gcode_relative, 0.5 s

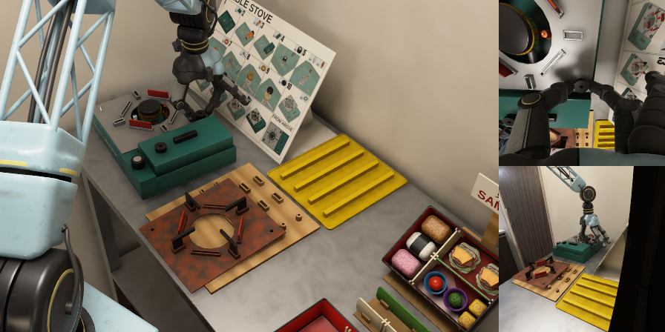R 775 286 95, 1 -1 -100, 92 -40 1, 25, tips 0 -26 176, 30 113 166, 0 23 178, -30 112 168. Camera -116 -457 969, 61 41 -68, 56 -83 1

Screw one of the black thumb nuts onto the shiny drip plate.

G91 G1 X-0.3 Y0.3 Z0.3 A-0.4 B0.3 C21.9 S6.8
M100 (thumb) 0.0 7.4 -2.1
M100 (index) 0.0 0.2 0.1
M100 (middle) 0.0 -13.1 -4.7
M100 (ring) 0.0 3.6 -3.6
